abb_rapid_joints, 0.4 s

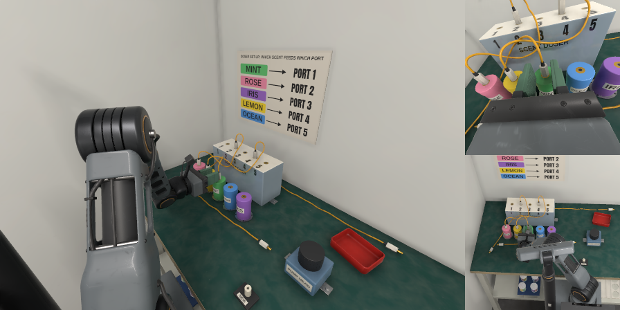R joints -62 29 121 -114 73 -27, 429 340 115, 100 1 -6, 1 -100 0, 28. Torso joints 430. Base. Camera 94 -205 530, 55 69 -47, 78 -63 -2
MoveAbsJ [-61.8,29.3,120.7,-113.8,73.1,-27.4], vmax, fine, tool0;
g_MoveTo 28.5;
Set_torso [430.0];
Set_base [0.0,0.0,0.0];

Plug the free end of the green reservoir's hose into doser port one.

MoveAbsJ [-69.0,27.9,107.8,-84.6,65.7,-51.0], vmax, fine, tool0;
g_MoveTo 31.5;
